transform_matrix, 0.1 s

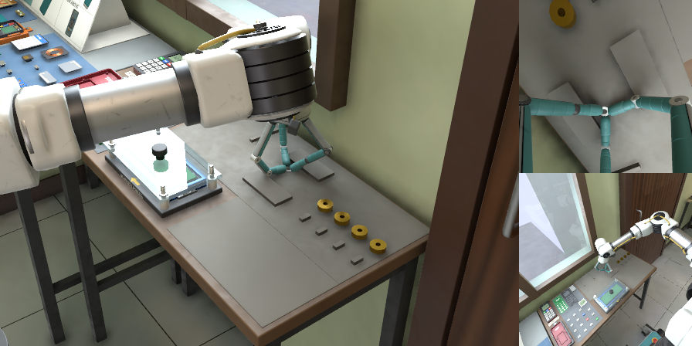R 647 -27 -20, 4 0 -100, -58 81 -2, 9, tips 0 -11 168, 9 5 168, -9 5 168. Base. Camera 42 -926 782, 42 69 -59, 86 -51 1
matrix: -0.810 -0.585 0.045 0.647 -0.585 0.811 0.003 -0.027 -0.038 -0.024 -0.999 -0.020; gripper: 0.009; thumb: 0.000 -0.011 0.168; index: 0.009 0.005 0.168; middle: -0.009 0.005 0.168
base: 0.000 0.000 0.000

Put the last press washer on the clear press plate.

matrix: -0.810 -0.585 0.044 0.647 -0.585 0.811 0.002 -0.027 -0.037 -0.024 -0.999 -0.020; gripper: 0.000; thumb: 0.000 -0.007 0.165; index: 0.004 0.002 0.164; middle: -0.004 0.002 0.164
